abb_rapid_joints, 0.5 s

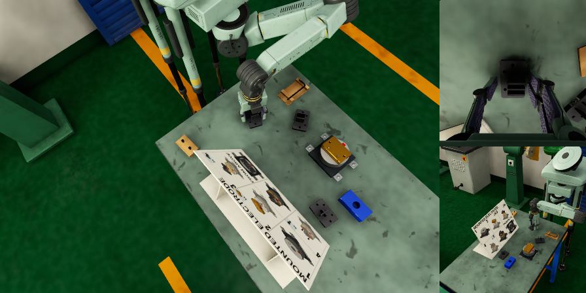R joints -50 108 69 143 63 88 110, 462 -124 26, 0 0 -100, 44 90 0, 59. Torso joints 590. Base. Camera 808 -444 949, -34 15 -93, 65 75 -12
MoveAbsJ [-49.9,108.0,68.9,143.3,62.7,87.6,109.7], vmax, fine, tool0;
g_MoveTo 58.8;
Set_torso [590.2];
Set_base [0.0,0.0,0.0];

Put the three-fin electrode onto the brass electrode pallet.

MoveAbsJ [-49.9,107.6,69.9,143.7,63.7,87.2,109.5], vmax, fine, tool0;
g_MoveTo 37.8;
Set_base [-0.1,-0.1,0.0];
